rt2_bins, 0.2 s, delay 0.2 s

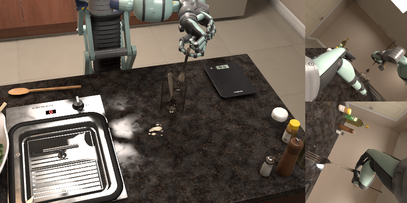R 669 173 316, 69 -67 -28, 69 72 -1, 1, tips 17 34 107, 19 55 108, 6 45 63, -10 43 56. L 393 320 229, 61 -79 -7, -79 -59 -16, 96, tips 15 12 123, 21 -106 124, 4 -106 125, -13 -107 122. Camera 1706 -290 1144, -69 23 -68, 27 96 5

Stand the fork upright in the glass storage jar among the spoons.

0 128 128 104 128 128 128 255 128 128 128 128 128 128 128 128 128 128 128 128 128 128 128 128 128 128 0 128 128 128 128 128 128 128 128 128 128 128 128
